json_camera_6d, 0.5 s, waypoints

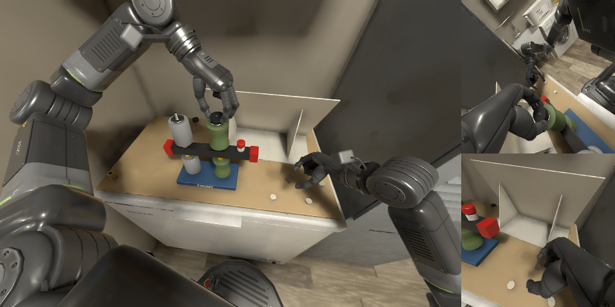R 206 70 470, -47 54 70, 15 -73 67, 32, tips 16 15 124, 15 79 125, 6 43 74, -10 40 66, -22 39 59. L -37 -97 389, 2 68 73, -93 -25 26, 28, tips 16 -27 124, 24 -69 125, 6 -70 125, -10 -41 58, -21 -41 53. Base. Head 23 44. Camera 1357, -2 -68 -73
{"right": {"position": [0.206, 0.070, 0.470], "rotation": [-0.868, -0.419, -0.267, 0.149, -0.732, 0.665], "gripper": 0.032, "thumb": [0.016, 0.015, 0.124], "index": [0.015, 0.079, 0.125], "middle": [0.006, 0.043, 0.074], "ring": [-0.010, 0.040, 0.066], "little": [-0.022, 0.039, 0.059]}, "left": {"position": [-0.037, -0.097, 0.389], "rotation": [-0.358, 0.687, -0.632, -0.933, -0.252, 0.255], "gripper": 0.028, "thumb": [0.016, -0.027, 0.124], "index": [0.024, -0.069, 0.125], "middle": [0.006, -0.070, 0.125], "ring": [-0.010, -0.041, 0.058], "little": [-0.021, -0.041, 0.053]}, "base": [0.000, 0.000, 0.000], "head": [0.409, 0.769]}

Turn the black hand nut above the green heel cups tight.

{"right": {"position": [0.206, 0.070, 0.471], "rotation": [-0.867, -0.419, -0.268, 0.148, -0.732, 0.665], "gripper": 0.032, "thumb": [0.016, 0.015, 0.125], "index": [0.015, 0.079, 0.125], "middle": [0.006, 0.043, 0.074], "ring": [-0.010, 0.040, 0.066], "little": [-0.022, 0.039, 0.060]}, "left": {"position": [-0.036, -0.099, 0.390], "rotation": [-0.883, 0.361, -0.300, -0.468, -0.643, 0.606], "gripper": 0.013, "thumb": [0.018, -0.057, 0.113], "index": [0.022, -0.053, 0.121], "middle": [0.005, -0.055, 0.120], "ring": [-0.010, -0.043, 0.055], "little": [-0.021, -0.042, 0.051]}, "base": [0.000, 0.000, 0.000], "head": [0.409, 0.768]}
